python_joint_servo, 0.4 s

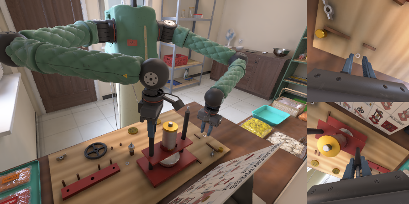R joints 88 39 -92 97 88 -87 5, 823 -150 221, 0 0 -100, 80 -60 0, 18. L joints 67 47 -85 107 71 -83 -5, 719 201 38, 0 0 -100, -91 -42 0, 26. Torso joints 730. Base. Camera 1212 -306 571, -81 33 -49, 36 93 3
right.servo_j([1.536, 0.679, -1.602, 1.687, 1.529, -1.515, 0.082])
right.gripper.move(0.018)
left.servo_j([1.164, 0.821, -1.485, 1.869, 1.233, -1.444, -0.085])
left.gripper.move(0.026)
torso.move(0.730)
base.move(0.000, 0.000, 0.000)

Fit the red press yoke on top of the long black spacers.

right.servo_j([1.535, 0.679, -1.603, 1.688, 1.527, -1.514, 0.083])
right.gripper.move(0.029)
left.servo_j([1.164, 0.822, -1.485, 1.870, 1.233, -1.444, -0.084])
